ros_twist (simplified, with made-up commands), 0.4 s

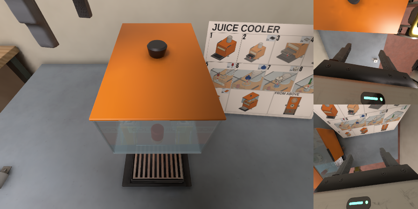R 369 -340 347, 16 0 -99, -1 -100 0, 80. L 330 124 365, 0 -1 -100, -98 17 0, 82. Base. Head 0 51. Camera 116 0 445, 63 0 -78, 0 -100 0

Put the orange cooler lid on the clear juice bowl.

right_twist: {linear: {x: 0.000, y: 0.000, z: 0.000}, angular: {x: 0.00, y: 0.00, z: 0.00}}
right_gripper: {position: 0.080}
left_twist: {linear: {x: -0.028, y: 0.093, z: 0.015}, angular: {x: 0.01, y: 0.02, z: 0.00}}
left_gripper: {position: 0.085}
cmd_vel: {linear: {x: 0.000, y: 0.000}, angular: {z: 0.000}}
head: {pan: 0.00, tilt: 0.00}
